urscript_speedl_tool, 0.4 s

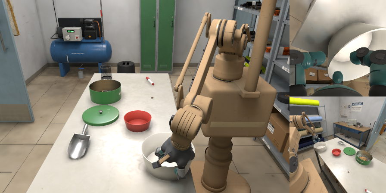R 104 566 621, -6 94 33, -17 -33 93, 49, tips 0 -35 110, 31 18 110, -30 17 110. Camera 663, 0 45 89, 100 0 0

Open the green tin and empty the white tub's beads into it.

speedl(in_tool([0.051, 0.130, -0.145, 0.37, 0.00, 0.00]), a=5)
rq_move(160)
set_thumb([0.000, 0.000, 0.000])
set_index([0.000, 0.000, 0.000])
set_middle([0.000, 0.000, 0.000])
